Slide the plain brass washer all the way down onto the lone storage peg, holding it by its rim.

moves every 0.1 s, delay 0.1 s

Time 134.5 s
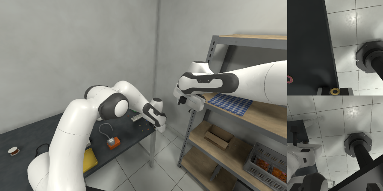C531 R563611396491600502553506415080e594537280 L523685423500600500551500414012e458567351

hold
L499502500503500502500
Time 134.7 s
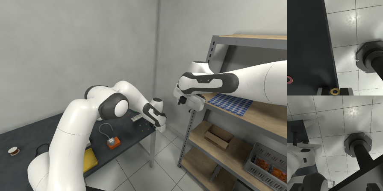C531 R563611396491600502553506415080e594537280 L523685423500600500551500414012e458567351

L499502500506500503500
L500502500506500504500
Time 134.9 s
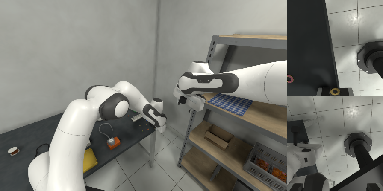C531 R563611396491600502553506415080e594537280 L523685423498600503551503414012e459567351

L500501502505500503500
hold
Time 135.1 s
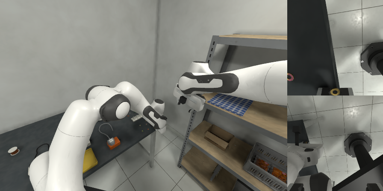C531 R563611396491600502553506415080e594537280 L523685423496600507551509415012e460566349

L499499501
L499496501499500500500
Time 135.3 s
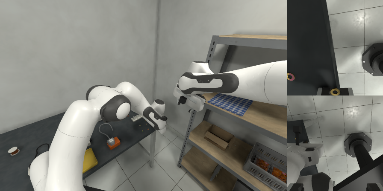C531 R563611396491600502553506415080e594537280 L524685423495600509551510415012e461566349

L500492502498500499500
L499491508498499498500
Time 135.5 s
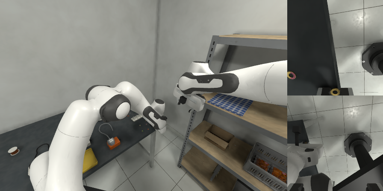C531 R563611396491600502553506415080e594537280 L523684423495600508551509414012e461566348

L497490516498498498500
L496488525498497499500
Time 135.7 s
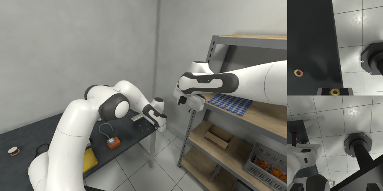C531 R563611396491600502553506415080e594537280 L523683425496600507552508415012e459566349

L495484532498497499500
L495483537498496498500
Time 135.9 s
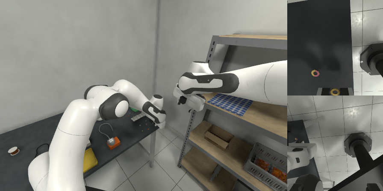C531 R563611396491600502553506415080e594537280 L522679432497600505554505416012e458567351

L494483540498496498500
L495488539497496499500e501519515
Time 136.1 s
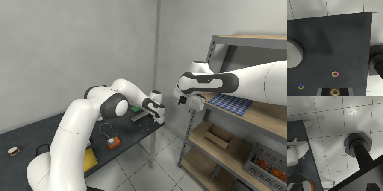C531 R563611396491600502553506415080e594537280 L521675440499600503557503418012e457569354

L495493537498497499500
L496498531499498499500
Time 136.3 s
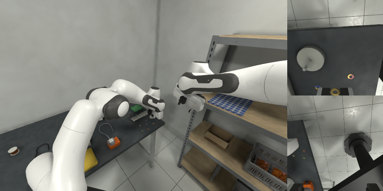C531 R563611396491600502553506415080e594537280 L520673449499600500559501419012e457573357

L495501526
L498506516
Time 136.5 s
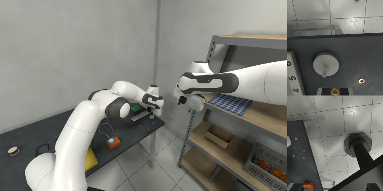C531 R563611396491600502553506415080e594537280 L519673455500600500560500420012e457578361

L500509507
L500507502
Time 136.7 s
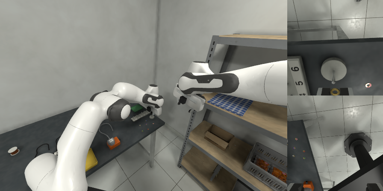C531 R563611396491600502553506415080e594537280 L518674458500600499560500420012e457582363

L500501501
hold
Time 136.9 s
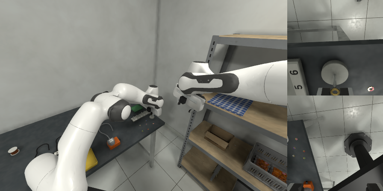C531 R563611396491600502553506415080e594537280 L518675458500600500560500420012e458583363

hold
L500502500
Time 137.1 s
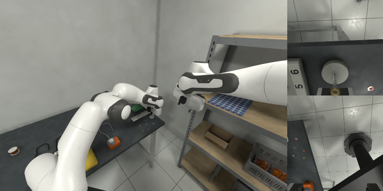C531 R563611396491600502553506415080e594537280 L518675458500600500560500420012e457583363

L500502500
L500503500
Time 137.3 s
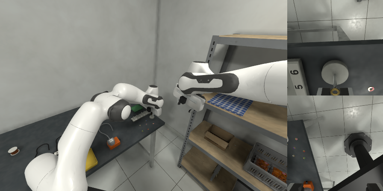C531 R563611396491600502553506415080e594537280 L518675458500600500560500420012e458583363

L500502500
L500502500
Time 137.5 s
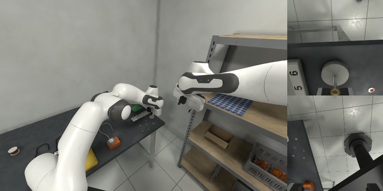C531 R563611396491600502553506415080e594537280 L518676458500600500560500420012e458584363

L500502500
L500503500
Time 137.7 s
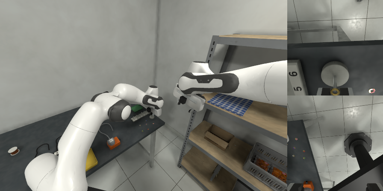C531 R563611396491600502553506415080e594537280 L518676458500600500560500420012e458584363

L500504500
L500505500
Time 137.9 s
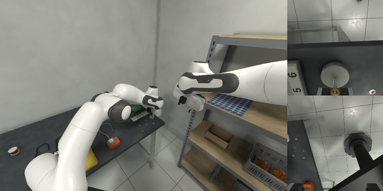C531 R563611396491600502553506415080e594537280 L518677458500600500560500420012e458584363

L500506500
L500507501
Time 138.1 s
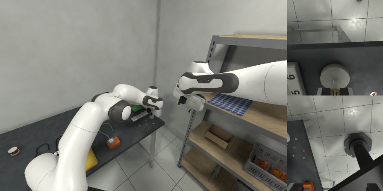C531 R563611396491600502553506415080e594537280 L518678458500600500560500420012e458585364

L500507501
L500506500
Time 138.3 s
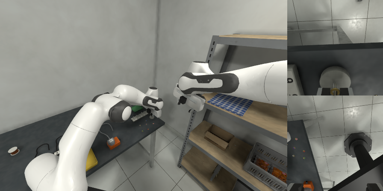C531 R563611396491600502553506415080e594537280 L518680458500600500560500420012e458586364

L500506499
L500505499
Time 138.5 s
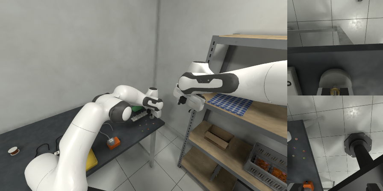C531 R563611396491600502553506415080e594537280 L518681458500600500560500420012e458586364

L500504500
hold
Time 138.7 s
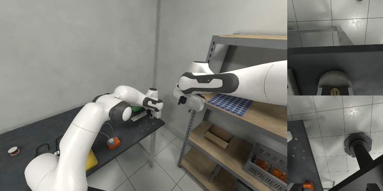C531 R563611396491600502553506415080e594537280 L518682458500600500560500420012e458587364

hold
hold
L500500500500499500504
